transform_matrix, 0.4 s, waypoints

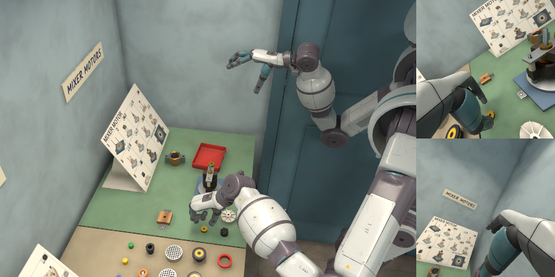R 628 -8 423, 54 21 -81, 82 9 57, 119, tips 21 -14 152, 30 130 154, 6 130 154. L 543 419 53, 0 0 -100, -92 -39 0, 19, tips 21 -30 153, 23 -86 155, 9 -54 88. Base. Camera 86 1158 1156, 40 -66 -63, -85 -52 1
right matrix: -0.189 0.818 0.543 0.628 0.974 0.086 0.210 -0.008 0.125 0.569 -0.813 0.423; gripper: 0.119; thumb: 0.021 -0.014 0.152; index: 0.030 0.130 0.154; middle: 0.006 0.130 0.154
left matrix: 0.391 -0.920 0.002 0.543 -0.920 -0.391 0.004 0.419 -0.002 -0.004 -1.000 0.053; gripper: 0.019; thumb: 0.021 -0.030 0.153; index: 0.023 -0.086 0.155; middle: 0.009 -0.054 0.088
base: 0.000 0.000 0.000

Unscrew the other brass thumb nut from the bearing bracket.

right matrix: -0.189 0.818 0.543 0.628 0.974 0.085 0.211 -0.008 0.126 0.569 -0.813 0.423; middle: 0.006 0.130 0.155
left matrix: 0.391 -0.920 0.002 0.593 -0.920 -0.391 0.002 0.308 -0.001 -0.003 -1.000 0.137; thumb: 0.021 -0.031 0.153; middle: 0.009 -0.054 0.092
